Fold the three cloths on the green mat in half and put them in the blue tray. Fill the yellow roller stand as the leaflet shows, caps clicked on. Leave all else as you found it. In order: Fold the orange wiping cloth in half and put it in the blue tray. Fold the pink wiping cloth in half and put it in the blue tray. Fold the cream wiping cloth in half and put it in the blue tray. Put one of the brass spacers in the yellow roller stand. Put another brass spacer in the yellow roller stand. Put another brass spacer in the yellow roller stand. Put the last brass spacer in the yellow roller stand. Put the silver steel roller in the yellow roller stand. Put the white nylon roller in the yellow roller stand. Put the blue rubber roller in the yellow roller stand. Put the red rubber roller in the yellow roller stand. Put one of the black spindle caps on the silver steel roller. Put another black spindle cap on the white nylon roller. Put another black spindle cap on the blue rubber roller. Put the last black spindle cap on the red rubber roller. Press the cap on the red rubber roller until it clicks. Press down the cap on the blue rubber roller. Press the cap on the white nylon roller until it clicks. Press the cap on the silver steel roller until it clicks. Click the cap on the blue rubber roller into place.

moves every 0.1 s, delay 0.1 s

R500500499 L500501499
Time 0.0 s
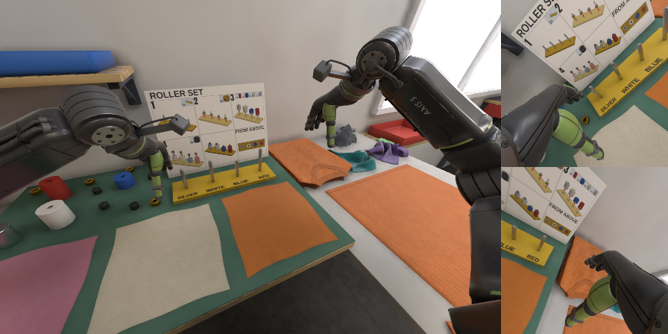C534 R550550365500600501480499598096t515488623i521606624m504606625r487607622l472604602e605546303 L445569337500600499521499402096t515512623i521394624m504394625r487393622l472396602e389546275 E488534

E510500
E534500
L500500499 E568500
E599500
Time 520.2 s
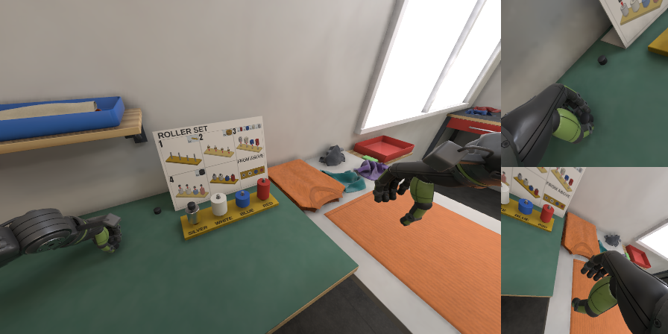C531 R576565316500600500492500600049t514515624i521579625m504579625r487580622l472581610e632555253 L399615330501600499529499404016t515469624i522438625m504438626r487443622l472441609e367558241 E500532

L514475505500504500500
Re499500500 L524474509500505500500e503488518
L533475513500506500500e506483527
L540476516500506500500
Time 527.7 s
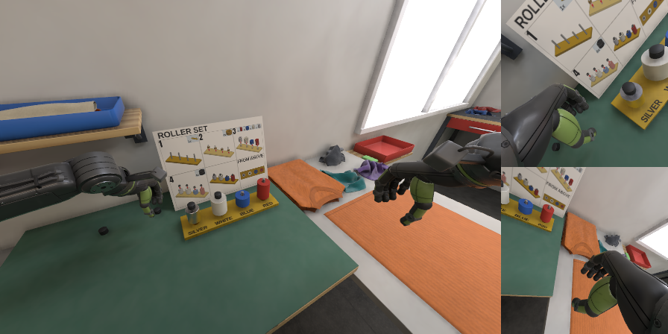C531 R576565316500600500492500600049t514515624i521579625m504579625r487580622l472581610e632556254 L423596345501600500515499401038t515480624i521427625m504427625r487426622l472424609e373546263 E500532

L455516495500493500500
L456517497500493500500
L458516498500493500500
L459515499500494501500
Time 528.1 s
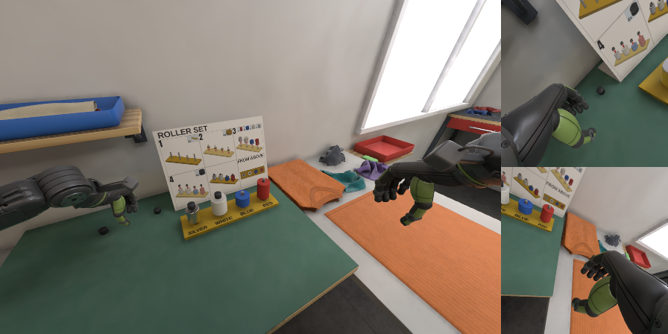C531 R576564316500600500492500600049t514515624i521579625m504579625r487580622l472581610e632556254 L404603343501600500525500403038t515480624i521427625m504427625r487426622l472424609e369552253 E500532

L460514501500495501500
L462513503500495500500
L465512504500495500500
L472512504500496501500
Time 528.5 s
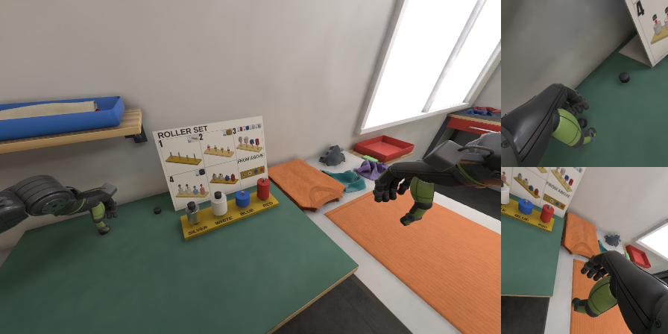C531 R576564316500600500492500600049t514515624i521579625m504579625r487580622l472581610e632556254 L386609344501600499533499406038t515480624i521427625m504427625r487426622l472424609e368555249 E500532

L481511503500497500500
L489510501500498500500
L495507500
L499504500
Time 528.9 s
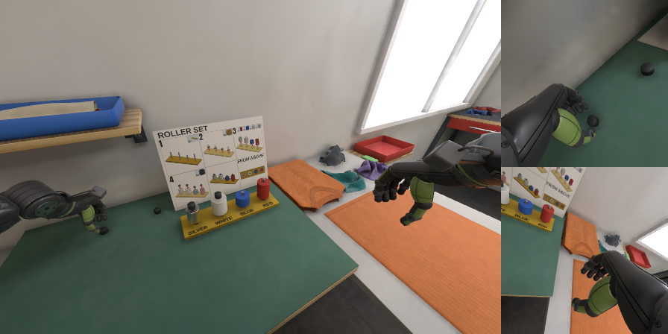C531 R576564316500600500492500600049t514515624i521579625m504579625r487580622l472581610e632556254 L379613345501600499537499407038t515480624i521427625m504427625r487426622l472424609e368556249 E500532

hold
hold
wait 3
L501501500
hold
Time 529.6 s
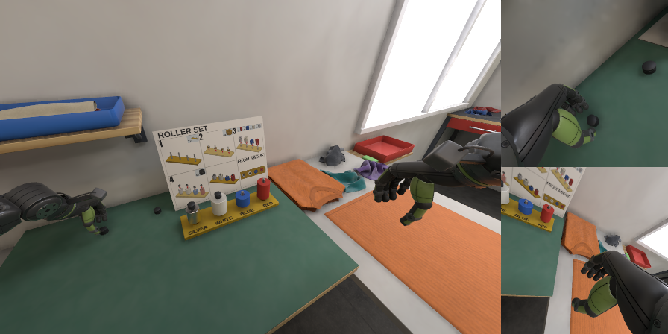C531 R576564316500600500492500600049t514515624i521579625m504579625r487580622l472581610e632556254 L379614345500600499537499407038t515480624i521427625m504427625r487426622l472424609e368556250 E500532

hold
hold
L501506500
L501512500
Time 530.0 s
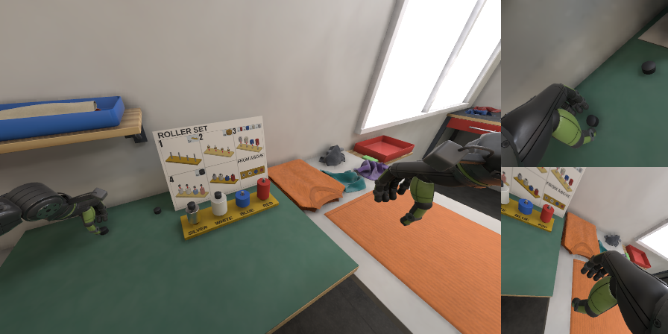C531 R576564316500600500492500600049t514515624i521579625m504579625r487580622l472581610e632556254 L379615345500600499537499407038t515480624i521427625m504427625r487426622l472424609e368556250 E500532

L500514500e501499502
L500512500e501497503
L500508500
hold
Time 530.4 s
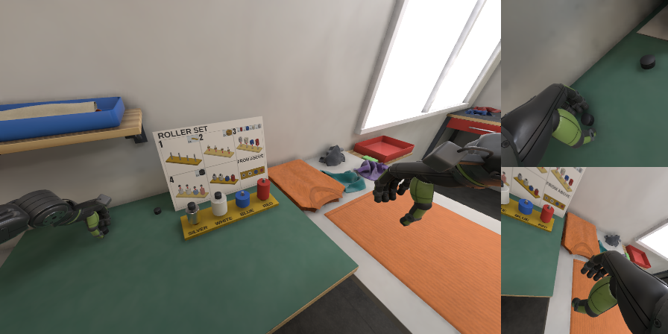C531 R576565316500600500492500600049t514515624i521579625m504579625r487580622l472581610e632556253 L379620345500600499537499407038t515480624i521427625m504427625r487426622l472424609e369556251 E500532

hold
hold
Lt500495500i500505500m500505500r500505500l501505500
hold
Lt500495500i500505500m500505500r500505500l500505500
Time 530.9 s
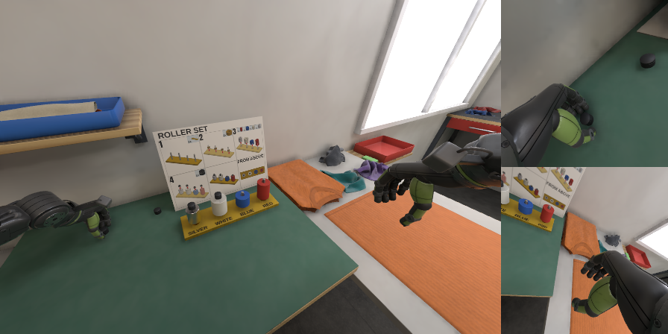C531 R576565316500600500492500600049t514515624i521579625m504579625r487580622l472581610e632556253 L379620345500600499537499407030t515476624i521431625m504431625r487430622l473428609e369556251 E500532

Lt500496500i500505500m500505500r500505500l500505500
Lt500497500i500505500m500505500r500505500l500505500
Lt500497500i500505500m500505500r500505500l500505500
Lt500496500i500505500m500505500r500505500l500505500
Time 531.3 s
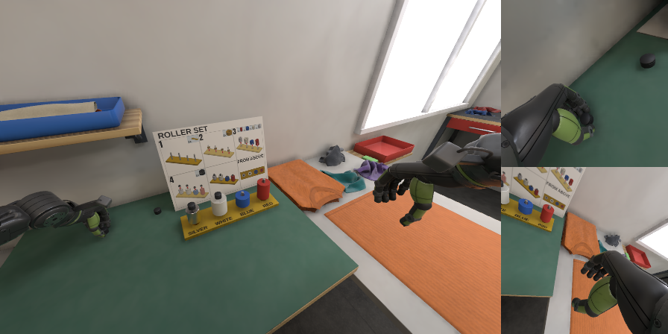C531 R576565316500600500492500600049t514515624i521579625m504579625r487580622l472581610e632556253 L379620345500600499537499407021t515472624i521437625m504437625r487436622l472434609e369556251 E500532

Lt500496500i500505500m500505500r500505500l500505500
Lt500499500i500501500m500501500r500506500l500506500
Lt500491498i500504499m500502499
Lt501483495i500508497m500503498
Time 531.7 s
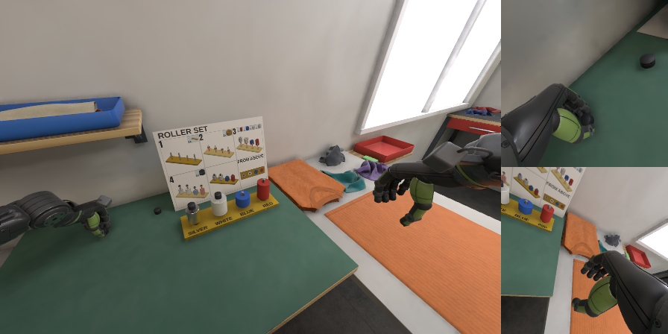C531 R576565316500600500492500600049t514515624i521579625m504579625r487580622l472581610e632556253 L379620345500600499537499407018t515472625i521439626m504438626r487443622l472441609e368556251 E500532

Lt502478492i500511496m500506497
Lt502480493
Lt501480494i499513496m501509497r500502500l500502500
Lt501482494i499514495
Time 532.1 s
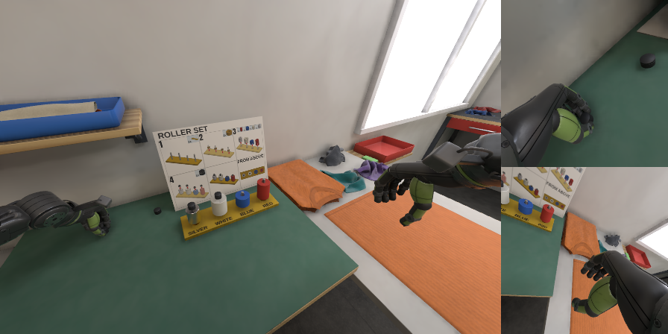C531 R576565316500600500492500600049t514515624i521579625m504579625r487580622l472581610e632556253 L379620345500600499537499407015t516468624i522439626m504438626r487444622l472442609e368556251 E500532

hold
hold
L502493499
L505485498
